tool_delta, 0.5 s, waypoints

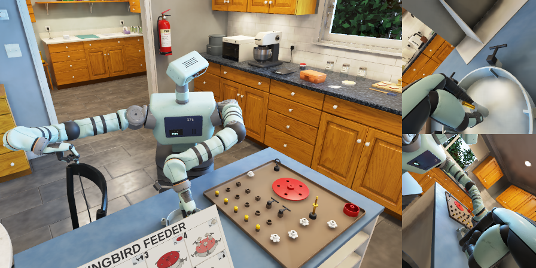R -468 551 864, 42 90 4, 90 -43 9, 0, tips 18 37 67, 15 40 105, 5 37 63. L -52 721 737, 0 100 0, -58 0 81, 4, tips 13 -26 105, 13 -49 106, 5 -37 54. Base. Camera 752, 0 45 89, 100 1 0

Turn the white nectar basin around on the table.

R500499500t501500500i500500500m500500500 L501501499499500576496t501486495i503515494m500499499 B500500500
